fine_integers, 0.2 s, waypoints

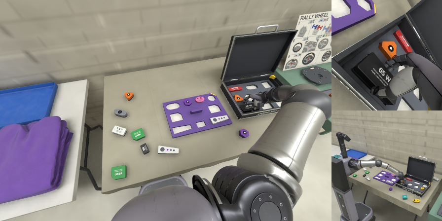R 406 -603 44, -19 -1 -98, 98 -2 -19, 45, tips 13 10 105, 20 68 105, 5 67 105, -8 36 47. Base. Head -14 57. Camera 118 -21 663, 52 -13 -84, -25 -97 0
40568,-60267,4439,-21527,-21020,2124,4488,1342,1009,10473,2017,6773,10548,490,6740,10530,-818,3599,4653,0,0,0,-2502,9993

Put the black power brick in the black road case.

40554,-60256,4516,-21530,-21013,2126,3041,1341,1459,10473,1967,6473,10498,490,6440,10480,-816,3603,4646,-1,-11,0,-2506,9989
